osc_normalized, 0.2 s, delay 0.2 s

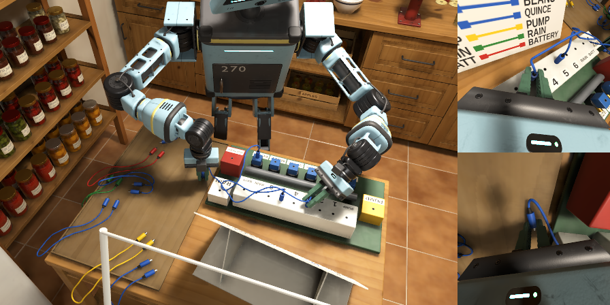R 502 -157 28, 0 1 -100, -4 100 1, 13. L 663 171 113, 33 -70 -63, -90 -44 1, 12. Base. Camera 1310 -75 1023, -68 0 -73, 0 100 1

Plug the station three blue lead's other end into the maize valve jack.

[-0.002, 0.000, 0.047, 0.000, 0.000, 0.000, 1.00, -0.001, 0.001, -0.006, 0.000, 0.000, 0.000, 1.00, 0.000, 0.000, 0.000]
